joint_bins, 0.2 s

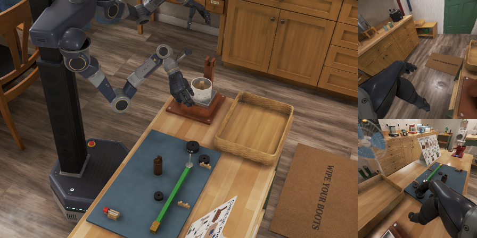R joints -22 35 -10 93 -46 -108 106, 557 -126 193, 58 4 -81, 8 -100 1, 56, tips 15 12 124, 23 82 125, 6 82 125, -10 40 66, -22 39 60. L joints 59 63 -44 103 43 -100 52, 524 349 292, 18 -27 -95, -82 -57 1, 96, tips 15 12 123, 21 -106 124, 4 -106 125, -13 -107 122, -28 -104 102. Torso joints 571. Base. Camera 695 -1633 1450, -9 73 -68, 99 15 3

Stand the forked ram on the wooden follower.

140 113 133 144 121 130 128 147 128 128 128 128 128 128 128 128 128 128 128 128 128 128 128 128 128 128 128 128 128 128 255 128 128 128 128 128 128 128 128 128 128 128 128 128 128 128 128 128 128 128
